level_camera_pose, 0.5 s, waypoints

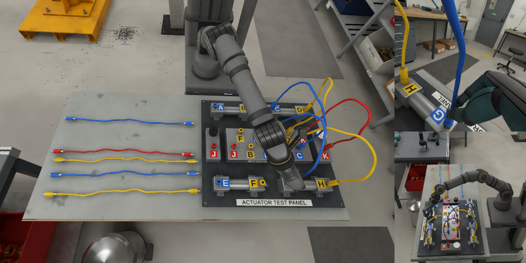R 325 549 115, 49 86 12, 24 -1 -97, 0, tips 12 30 105, 14 43 106, 6 37 54. Base. Camera 1482, 5 89 44, 100 -5 0
R581637279549586512524499403000t500500500i500500500m500500500 B500500500

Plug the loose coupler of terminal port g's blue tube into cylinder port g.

R582641278549586513525500403000t503527488i505474486m500501499
